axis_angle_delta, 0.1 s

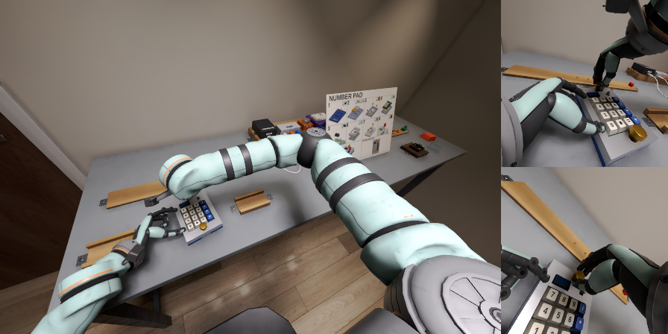R 520 -13 50, -2 0 -100, 100 -4 -2, 13, tips 13 27 104, 19 53 105, 6 53 105. L 451 31 35, 16 -86 -49, -98 -18 -1, 39, tips 17 -5 105, 15 -75 106, 6 -37 61. Base. Camera 173 -36 491, 63 -34 -70, -40 -91 8

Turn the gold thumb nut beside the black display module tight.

right position: 0.1 0.0 0.0; rotation: -0.05 -0.04 -1.00 20.3; gripper: 0.0; thumb: 0.1 1.0 -0.3; index: -0.1 -0.5 -0.1; middle: 0.0 -0.5 -0.2
left position: 0.1 0.0 -0.4; rotation: 0.66 0.73 0.17 0.7; gripper: 3.9; thumb: -0.4 0.0 0.0; index: -0.3 0.1 0.0; middle: 0.0 0.0 0.0
base: 0.0 0.0 0.0
